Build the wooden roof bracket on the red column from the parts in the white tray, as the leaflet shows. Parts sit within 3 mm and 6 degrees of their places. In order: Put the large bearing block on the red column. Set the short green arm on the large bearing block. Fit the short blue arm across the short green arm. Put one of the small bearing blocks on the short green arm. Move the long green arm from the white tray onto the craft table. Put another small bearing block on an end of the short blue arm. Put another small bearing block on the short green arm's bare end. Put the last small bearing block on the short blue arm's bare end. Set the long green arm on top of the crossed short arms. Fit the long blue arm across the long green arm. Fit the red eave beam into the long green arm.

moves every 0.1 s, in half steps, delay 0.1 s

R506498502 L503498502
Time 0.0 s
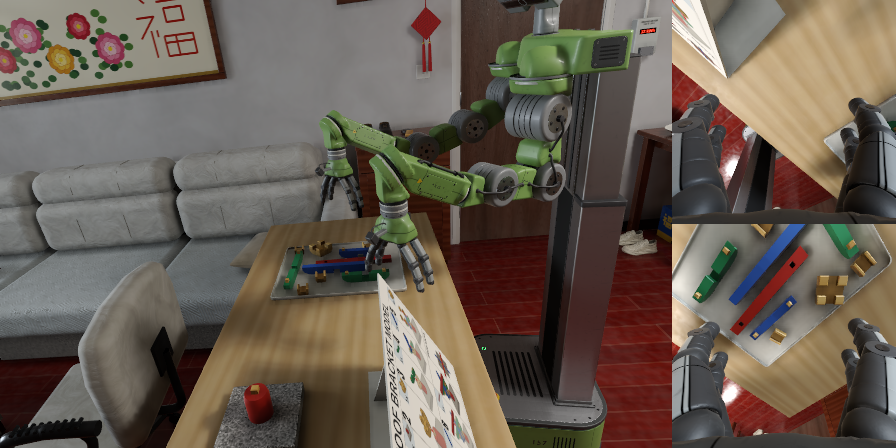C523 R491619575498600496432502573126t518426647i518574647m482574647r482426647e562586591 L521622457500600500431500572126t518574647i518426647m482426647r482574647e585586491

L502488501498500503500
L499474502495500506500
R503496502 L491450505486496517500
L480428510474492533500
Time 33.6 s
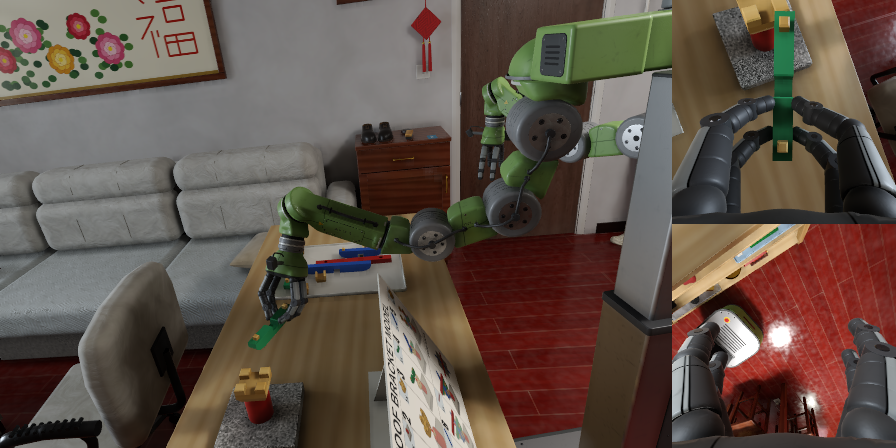C523 R619611589496600501550502586126t518426647i518574647m482574647r482426647e656577525 L450635444474587459408491538015t518514647i518483647m482484646r482514646e542600457

L463478392501462493500
L471486398502464491500
L476494410503468492500
L485506438502478494500
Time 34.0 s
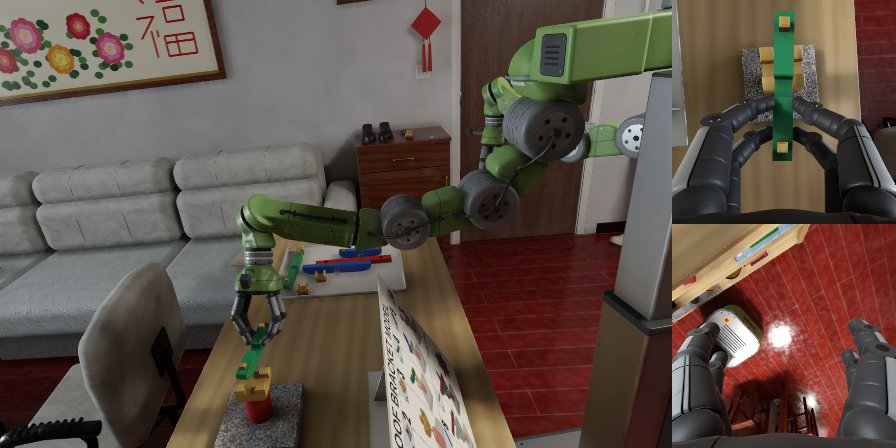C523 R619611589496600501550502586126t518426647i518574647m482574647r482426647e656577525 L443632422492589456401497512015t518514647i518483647m482484646r482514646e526587449

L493514467500488497500
L500514487
hold
hold
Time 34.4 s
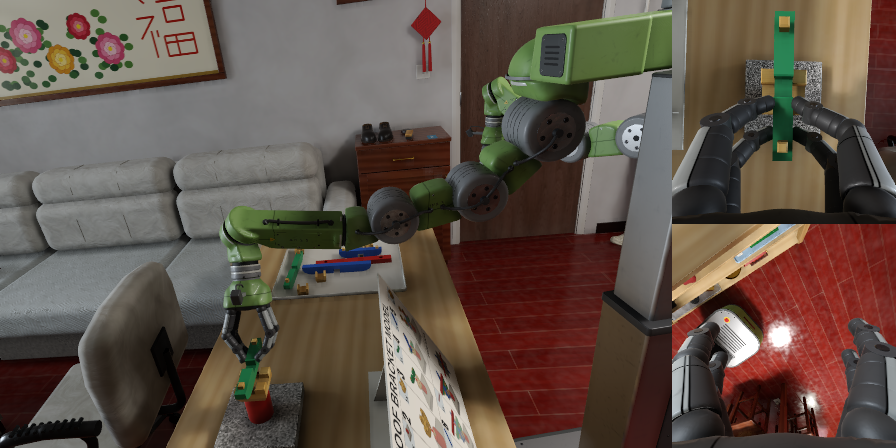C523 R620611589496600501550502586126t518426647i518574647m482574647r482426647e656577525 L441635415498590455400500503015t518514647i518483647m482484646r482514646e520580445

hold
hold
hold
L501502498498502499500
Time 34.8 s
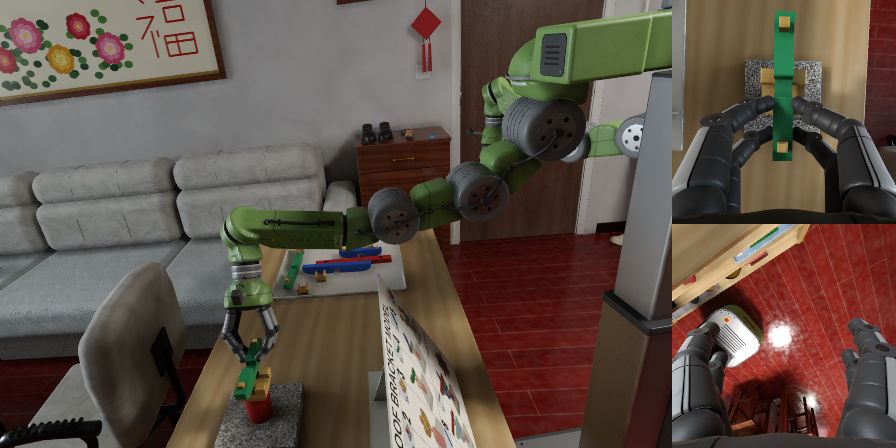C523 R620611589496600501550502586126t518426647i518574647m482574647r482426647e656577525 L441635416498589455400499504015t518514647i518483647m482484646r482514646e520581445

L503506500
L504508498
L504508498
L502508497500500500500
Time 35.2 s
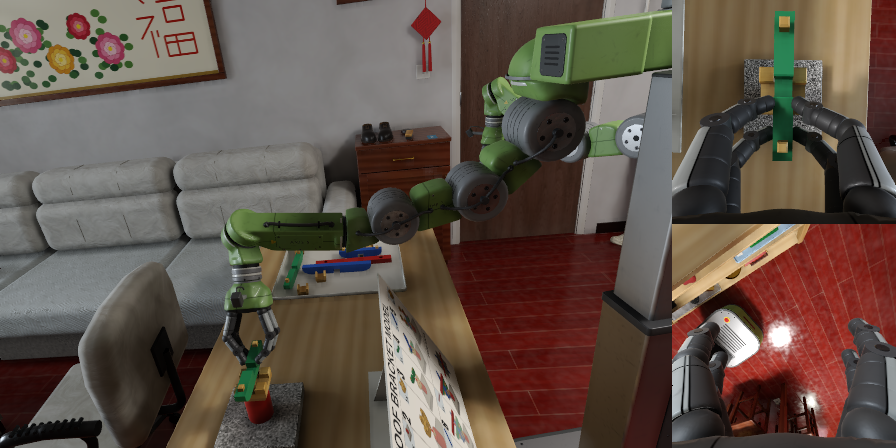C523 R620611589496600501550502586126t518426647i518574647m482574647r482426647e656577525 L441637416498589455400500504015t518514647i518483647m482484646r482514646e520581446

L504508498
L504508498
L504510498
L503508500
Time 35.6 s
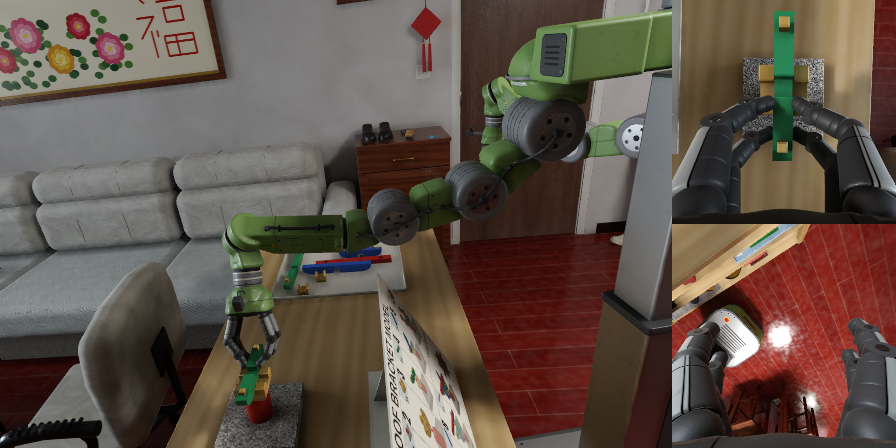C523 R620611589496600501550502586126t518426647i518574647m482574647r482426647e656577525 L441639416498589455400500504015t518514647i518483647m482484646r482514646e520581446

L503506500
L503502500500500500500
L504498498
hold
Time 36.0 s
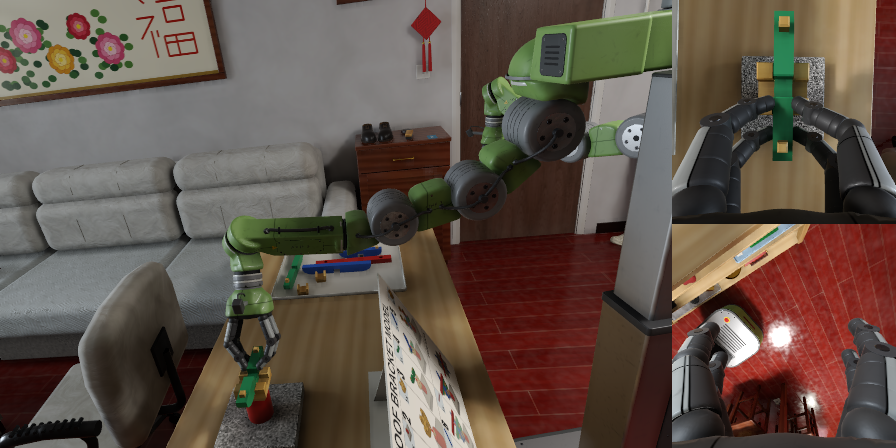C523 R620611589496600501550502586126t518426647i518574647m482574647r482426647e656577525 L441640416498589455400500504015t518514647i518483647m482484646r482514646e520581446

hold
hold
hold
L507498498t500488496m500517493
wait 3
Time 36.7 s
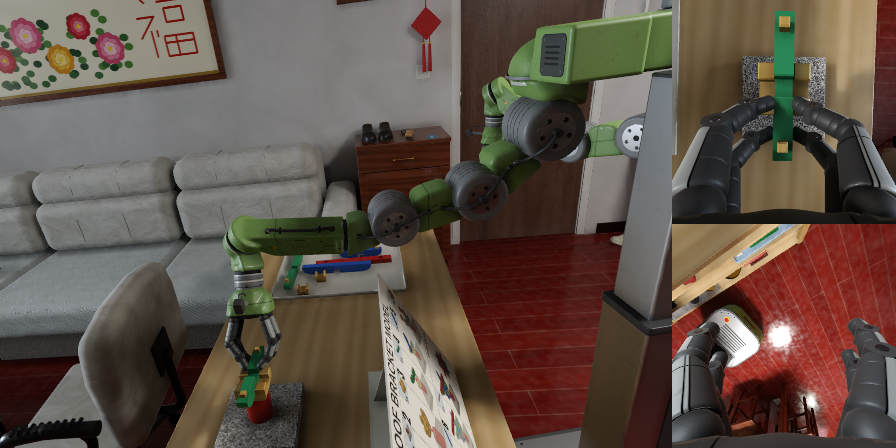C523 R620611589496600501550502586126t518426647i518574647m482574647r482426647e656577525 L441640416498589455400500505015t518514647i518484647m482484646r482515646e520582446

Lt500494498i500509497m500509497r500492497
Lt500500499i500501500m500501500r500499500
Lt500501500i500499500m500499500r500501500
Lt500501500i500498500m500498500r500501500
Lt500502500i500498500m500498500r500502500
Lt500502500i500497500m500497500r500502500
Lt500508500i500494500m500494500r500507500
Lt500506500i500496500m500496500r500506500
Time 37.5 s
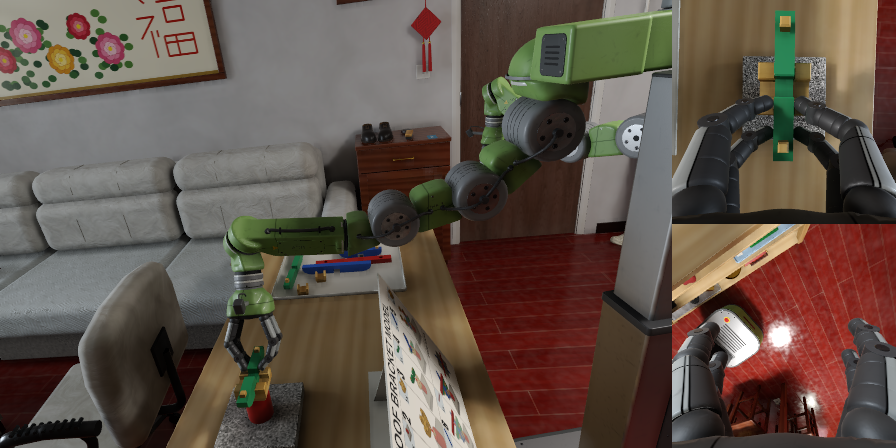C523 R620611589496600501550502586126t518426647i518574647m482574647r482426647e656577525 L441640416498589455400500504021t518518647i518480647m482481646r482518646e520582446

Lt500504499r500504500
hold
L501492498
L501480498
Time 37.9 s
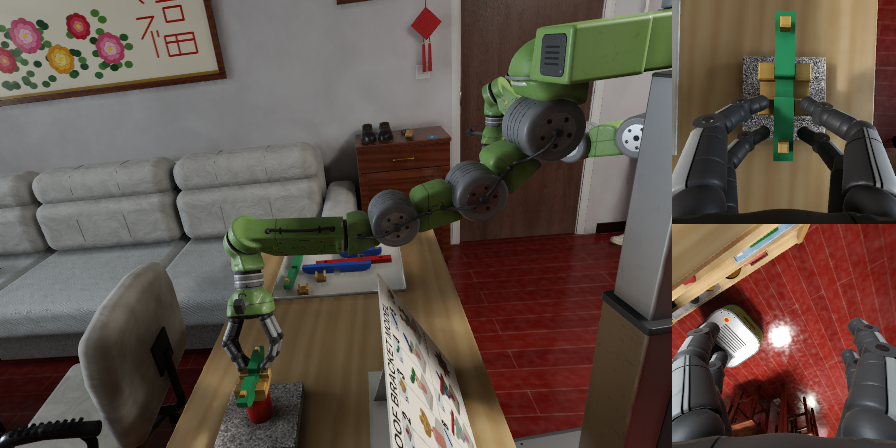C523 R620611589496600501550502586126t518426647i518574647m482574647r482426647e656577525 L441640416498589455400500504031t518524647i518477647m482477646r482523646e520582446

L504460498
L504438498
L504426498
L504428498
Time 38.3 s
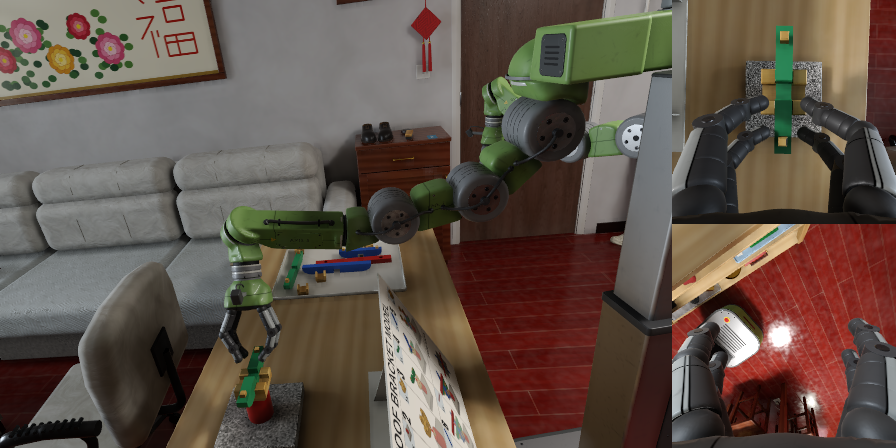C523 R619611589496600501550502586126t518426647i518574647m482574647r482426647e656577525 L441633416498589455400500505031t518524646i518477647m482477646r482523646e520580446

L504444498
L502464497
L502480497
hold
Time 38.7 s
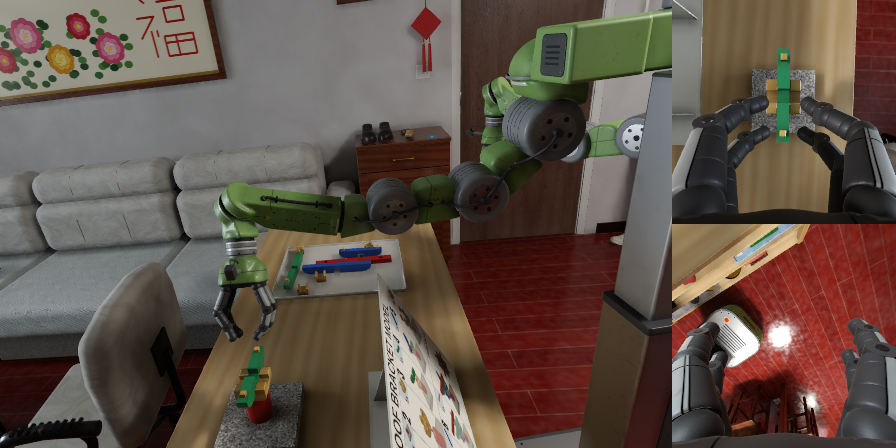C523 R620611589496600501550502586126t518426647i518574647m482574647r482426647e656577525 L441621416498589455400500505031t518524646i518477647m482477646r482523646e519575445

hold
hold
B503498504
B513494513
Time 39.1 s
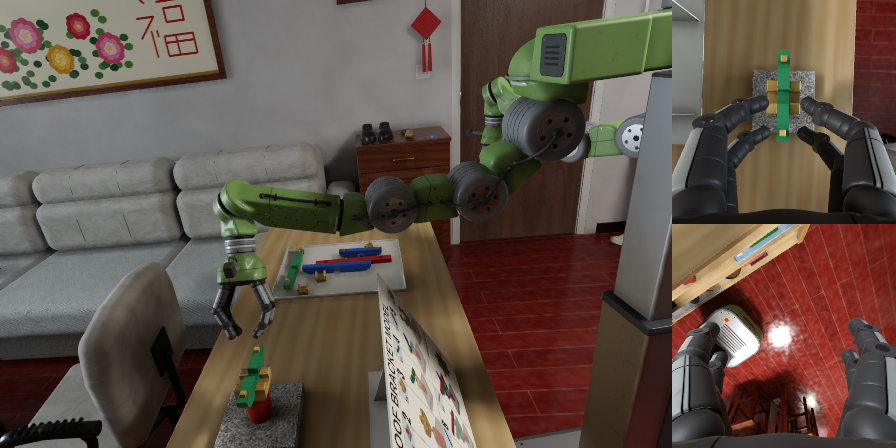C523 R620611589496600501550502586126t518426647i518574647m482574647r482426647e656577525 L441620415498589455400500504031t518524646i518477647m482477646r482523646e519574445

B526489527
B538485538
B544482543
B543482541
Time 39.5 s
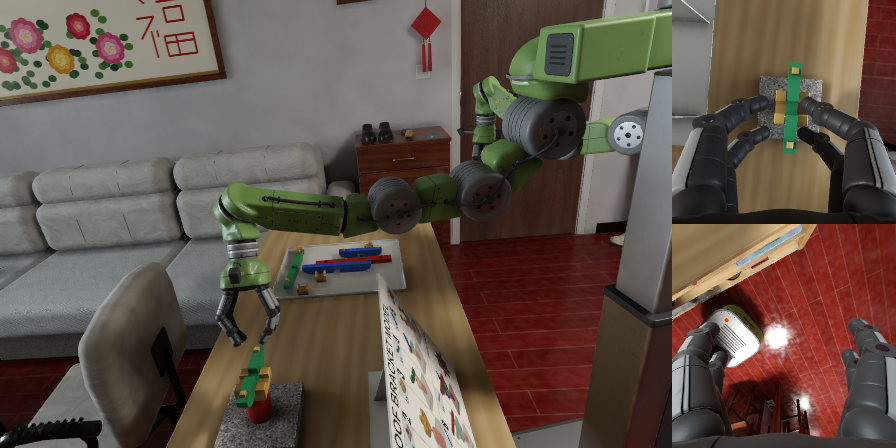C523 R612610595496600501544501590126t518426647i518574647m482574647r482426647e652577536 L446621410501589455400500498031t518524646i518477647m482477646r482523646e522574447

B535485535
B523491524
hold
L501502486
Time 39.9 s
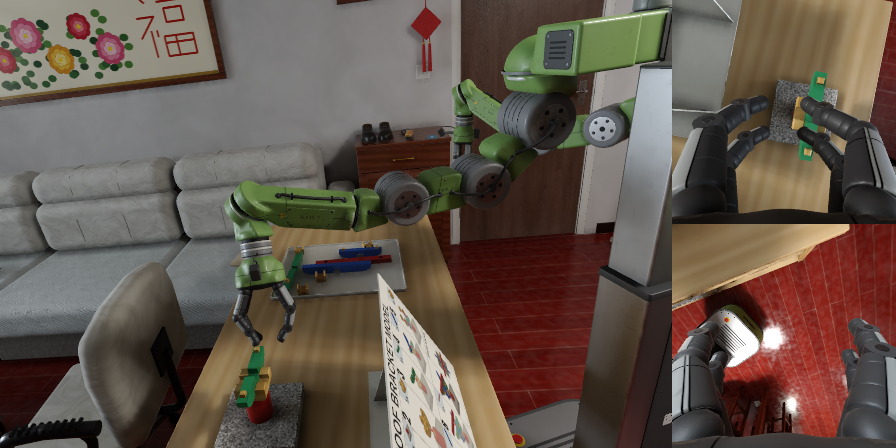C523 R600612611496600499535502594126t518426647i518574647m482574647r482426647e646577552 L454620409506589454401500487031t518524646i518477647m482477646r482523646e525574450

hold
hold
hold
hold
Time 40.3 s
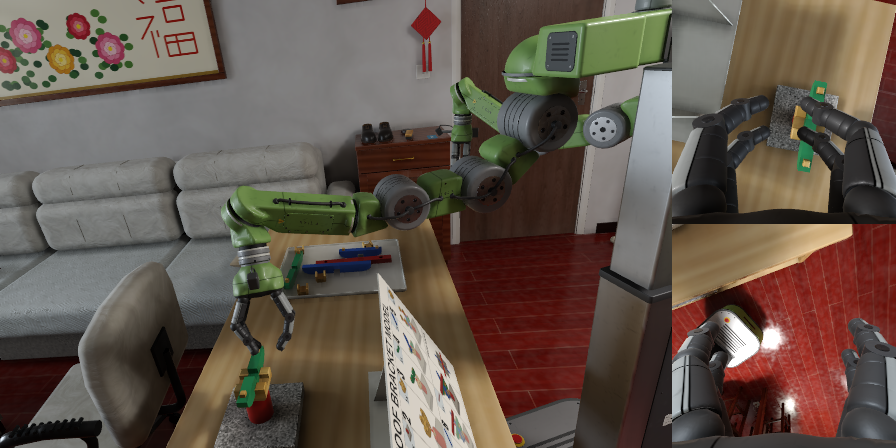C523 R599610607496600501534501594126t518426647i518574647m482574647r482426647e646577551 L453621405506589456401501487031t518524646i518477647m482477646r482523646e525574449

hold
hold
hold
hold
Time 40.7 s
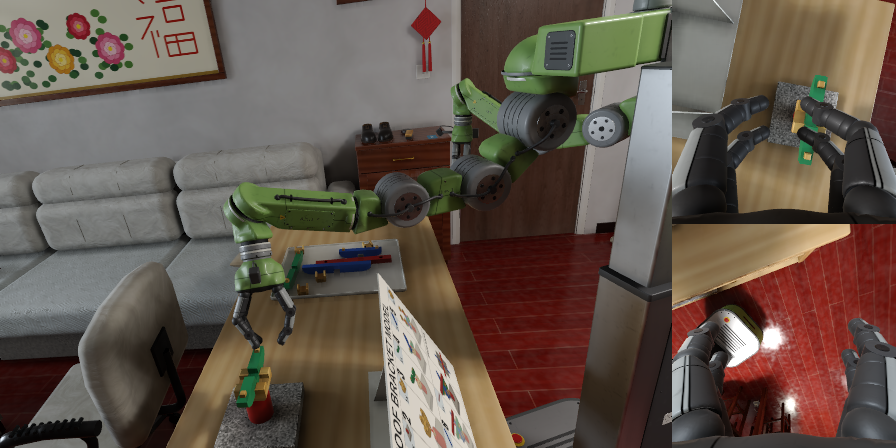C523 R600611609496600500535502594126t518426647i518574647m482574647r482426647e646577552 L454620407506589455401500487031t518524646i518477647m482477646r482523646e525574450

L504498501i500501499
L505500519499504504500t500498499i500505498m500503499r500497499
L506504538498512509500t500494499i500509498m500508498r500492498
L510512569497520513500t500499500i500501500m500502500r500498500
